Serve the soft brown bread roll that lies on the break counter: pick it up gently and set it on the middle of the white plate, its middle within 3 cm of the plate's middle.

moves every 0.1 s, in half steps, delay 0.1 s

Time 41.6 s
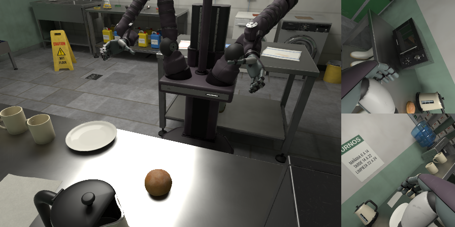C532 R436585516534516407407489464114t515476637i521609641m504609641r487610636l472611618e487515612 L566584449424506436440457567114t515524637i521391641m504391641r487390636l472389618e645532562

hold
L492500492500502496500
L479502475500506490500
L461506457499512482500
L448508438499516474500
L437510424499520468500
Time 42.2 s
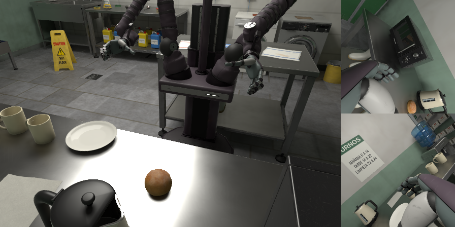C532 R436585516534516407407489464114t515476637i521609641m504609641r487610636l472611618e487515612 L560586443421512440440462571114t515524637i521391641m504391641r487390636l472389618e638527554

L427510415499522464500
L423512411497524462500
L421514409497524462500
L419514407497524460500
L419516407499524460500
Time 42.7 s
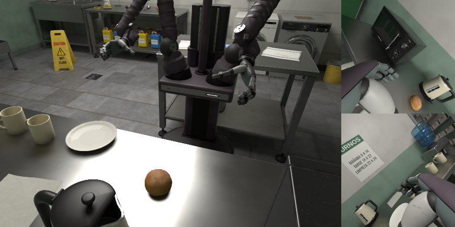C532 R436586516534516407407489464114t515476637i521609641m504609641r487610636l472611618e487515612 L544589425418534454446479581114t515524637i521391641m504391640r487390636l472389618e613516537

L419516409499524460500
L419518409497524462500
L417518409497524462500
L417520409497524460500
L417520411497524460500
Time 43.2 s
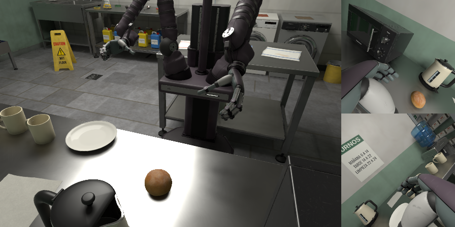C532 R436586516534516407407489464114t515476637i521609641m504609641r487610636l472611618e487515612 L529594408423554467456491589114t515524637i521391641m504391640r487390636l472389618e589516524

L417520413497524460500
L417524413497524462500
L417528413497524462500
L419532415495524462500
L419538417495524462500
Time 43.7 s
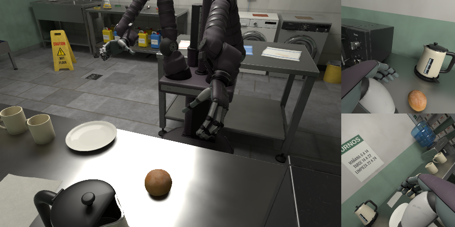C532 R436586516534516407407489464114t515476637i521609641m504609641r487610636l472611618e487515612 L511602388438576480474504597114t515524637i521391641m504391640r487390636l472389618e551532510

L419544419497524462500
L421552423497524462500
L428558434497522464500
L440560446497520468500
L457556461497514476500
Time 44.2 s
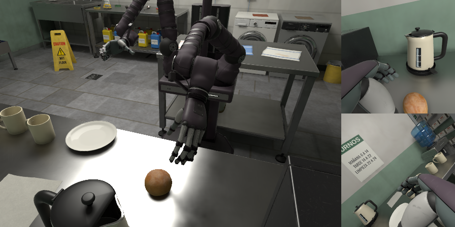C532 R436586516534516407407489464114t515476637i521609641m504609641r487610636l472611618e487515612 L495613373459590489494509599114t515524637i521391641m504391640r487390636l472389618e538558494

L473548475496510486500
L484534487498504494500
L494518496498502498500
hold
hold
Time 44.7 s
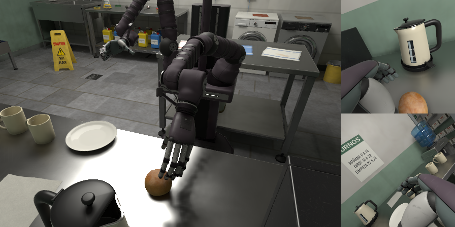C532 R436586516534516407407489464114t515476637i521609641m504609641r487610636l472611618e487515612 L492621370465593489499511599114t515524637i521391641m504391640r487390636l472389618e536568490

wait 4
L504496502
hold
L504496502
hold
hold
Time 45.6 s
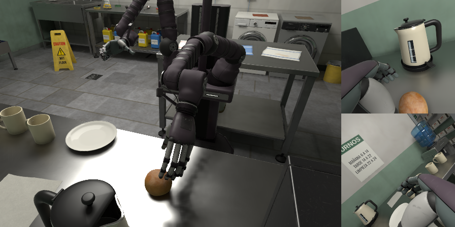C532 R436586516534516407407489464114t515476637i521609641m504609641r487610636l472611618e487515612 L492620370465593489498511599114t515524637i521391641m504391640r487390636l472389618e536567490

L498516498t500499500r500503500l500503501
L492536496t500494502i500504501m500502500
L486562492t500498501i500503500m500503500r500503500
L482576491m500503500l500502501
L484576491t500501500
L484566495
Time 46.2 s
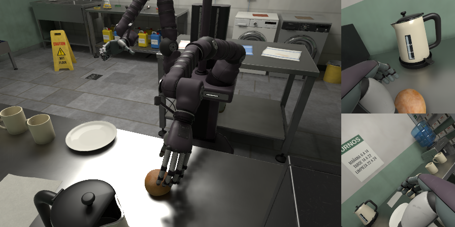C532 R436586516534516407407489464114t515476637i521609641m504609641r487610636l472611618e487515612 L490629369465593489499511599113t515522638i521394641m504393640r488393636l472392619e535573488

L488550496
L494536498
L498520500
hold
hold
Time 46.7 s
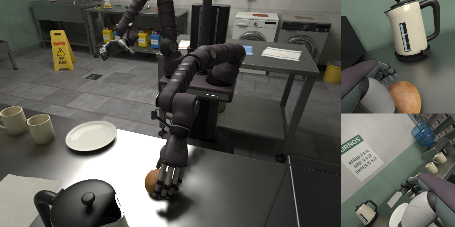C532 R436586516534516407407489464114t515476637i521609641m504609641r487610636l472611618e487515612 L487640368465593489499511599113t515522638i521394641m504394640r488393636l472394620e534581486

hold
Lt500499500i500507500m500509500r500508500l500498498
Lt498494501i500512501m500514500r499514501l499503501
Lt497496501i500512501m500514500r499514501l499507502
Lt497502499i500510500m500511500r500514500l499509503
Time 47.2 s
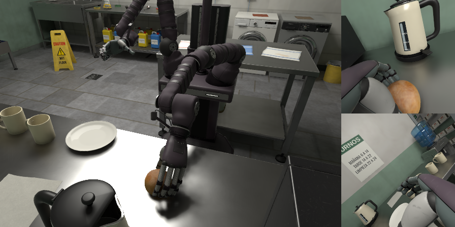C532 R436586516534516407407489464114t515476637i521609641m504609641r487610636l472611618e487515612 L487640368465593489498511599097t513518639i521405641m504407640r487407637l471397621e534581486

Lt499504499i500506499m500506500r501512499l500507502
Li500504499l500506501
Lt500498500l500505501
Lt501491502l500504500
Lt501489502l500504500
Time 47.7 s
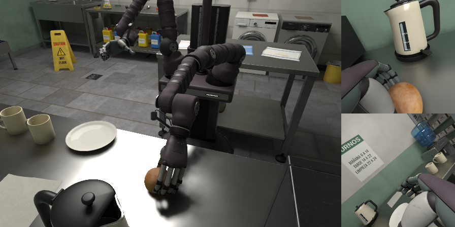C532 R436586516534516407407489464114t515476637i521609641m504609641r487610636l472611618e487515612 L487640368465593489498511599090t513517639i521412640m504413641r488418636l471407623e534581486

Lt502487501l501504500
Lt501489500l501505500
Lt501489499l501504500
Ll500504500
Ll500504499
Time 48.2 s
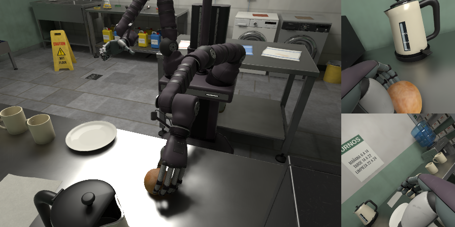C532 R436586516534516407407489464114t515476637i521609641m504609641r487610636l472611618e487515612 L487640368465593489498511599074t515501639i521412640m504412641r488418636l472414623e534581486

hold
Ll500503499
L502492502l500504499
L502482502l500504499
L498464504l500504499
L494444508
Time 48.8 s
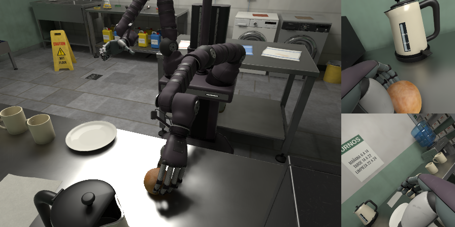C532 R436586516534516407407489464114t515476637i521609641m504609641r487610636l472611618e487515612 L487639368465593489498511599073t515500639i521412640m504412641r488418636l472421621e534580486

L488436514
L483442517
L485458518
L492476512
hold
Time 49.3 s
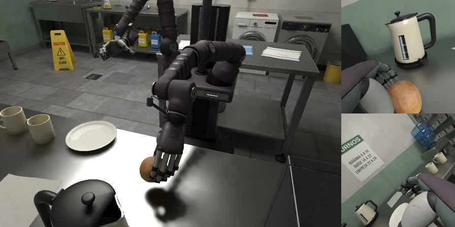C532 R436586516534516407407489464114t515476637i521609641m504609641r487610636l472611618e487515612 L483628371465593489499511599073t515500639i521412640m504412641r488418636l472423621e533575489

hold
hold
hold
L492496512500502500500
L477496523500504500500
L459494539500508500500
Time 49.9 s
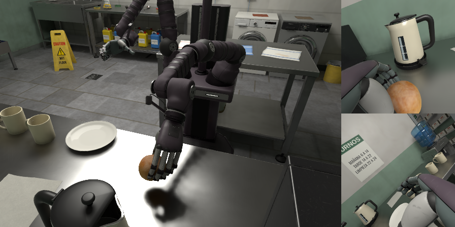C532 R436586516534516407407489464114t515476637i521609641m504609641r487610636l472611618e487515612 L483628371465593489499511599072t515500639i521412640m504412641r488418636l472423621e533575489

L444494550500512500500
L430492564500516500500
L415492575500518500500
L407494583500520500500
L403494585500520500500
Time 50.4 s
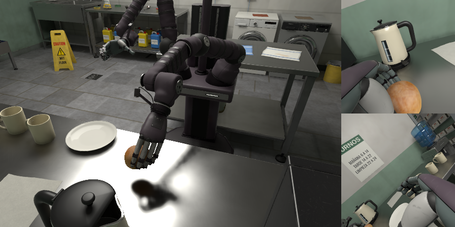C532 R436586516534516407407489464114t515476637i521609641m504609641r487610636l472611618e487515612 L469627383464593493509511599072t515500639i521412640m504412641r488418636l472423621e528570496

L405496585500520500500
L403496587500520500500
L403498587500520500500
L403500587500520500500
L403502585502520502500
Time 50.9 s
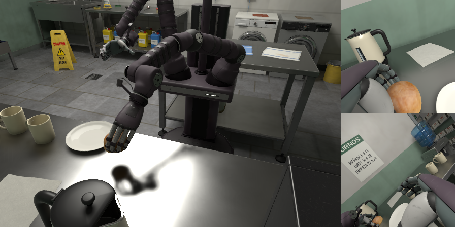C532 R436586516534516407407489464114t515476637i521609641m504609641r487610636l472611618e487515612 L446626403464593498524511596072t515500639i521412640m504412641r488418636l472423621e520568506

L403504585502520502500
L403506585500520502500
L405512585500520500500e469540525
L415514575500516500500
L428518566500512500500
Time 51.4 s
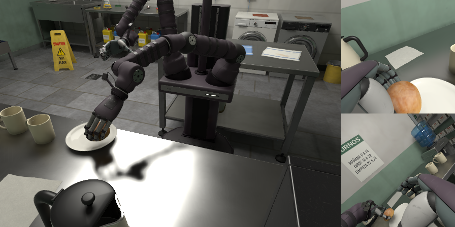C532 R436586516534516407407489464114t515476637i521609641m504609641r487610636l472611618e487515612 L425629420464593504538511592072t515500639i521412640m504412641r488418636l472423621e514574512

L446522550
L463524535500504502500
L479516521
hold
hold
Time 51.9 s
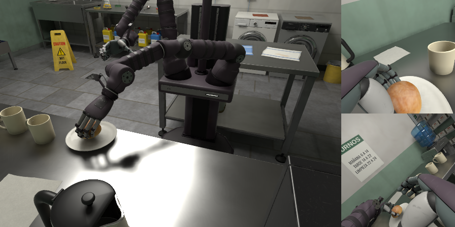C532 R436586516534516407407489464114t515476637i521609641m504609641r487610636l472611618e487515612 L417633427464593505541511591072t515500639i521412640m504412641r488418636l472423621e512580514

hold
hold
L504506502
L504514502
L504522502
L504524502
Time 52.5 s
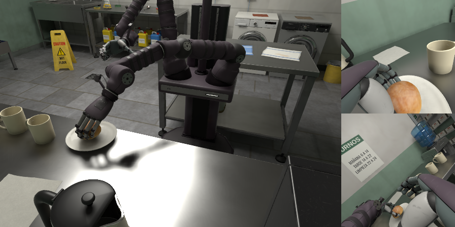C532 R436586516534516407407489464114t515476637i521609641m504609641r487610636l472611618e487515612 L417635427463593505541511591072t515499639i521412640m504412641r488418636l472423621e511580514

L504520502
L504514500
L502508502
hold
hold
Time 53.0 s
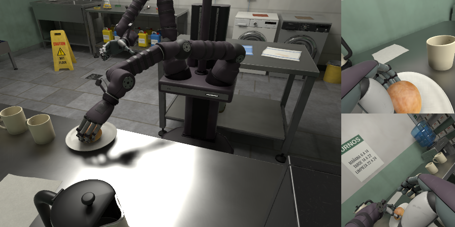C532 R436586516534516407407489464114t515476637i521609641m504609641r487610636l472611618e487515612 L417638427463593505540511591072t515499639i521412640m504412641r488418636l472423621e511581514

hold
Lt500509500i500496500m500495500r500489500l500484500
Lt500521499i500487500m500484499r500481500l500472500
Lt501522498m500484499r500482500
Lt500509500m500492500r500491500
Lt500499501m500500501
